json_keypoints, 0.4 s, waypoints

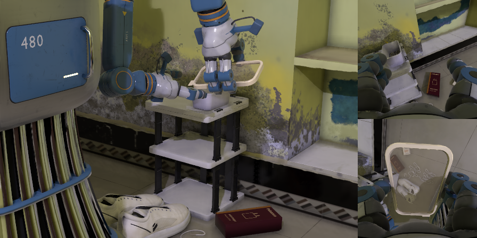R 356 319 585, 11 39 -92, 20 -91 -36, 77, tips 0 -50 116, 15 49 117, -15 49 117. L 69 577 459, 32 93 -18, 93 -35 -14, 94, tips 0 59 116, 15 -57 118, -15 -57 117. Camera 954 -709 844, -55 78 -29, 82 58 1
{"right": {"points": [342.8, 272.5, 695.1, 346.3, 363.0, 602.6, 365.6, 274.8, 567.8], "thumb": [0.0, -50.3, 115.7], "index": [15.2, 49.1, 117.2], "middle": [-15.3, 49.0, 117.3]}, "left": {"points": [30.3, 465.0, 480.4, 121.8, 556.7, 450.9, 16.3, 596.4, 467.0], "thumb": [0.0, 59.2, 115.9], "index": [15.3, -57.3, 117.5], "middle": [-15.1, -57.3, 117.4]}}

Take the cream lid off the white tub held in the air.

{"right": {"points": [342.8, 272.5, 695.1, 347.8, 356.4, 600.0, 364.2, 281.4, 570.3], "thumb": [0.0, -29.1, 112.6], "index": [15.2, 31.3, 115.4], "middle": [-15.3, 31.1, 115.4]}, "left": {"points": [60.2, 369.3, 528.1, 176.4, 421.7, 490.6, 98.1, 496.6, 526.2], "thumb": [0.0, 59.0, 115.9], "index": [15.3, -57.6, 117.5], "middle": [-15.1, -58.0, 117.0]}}
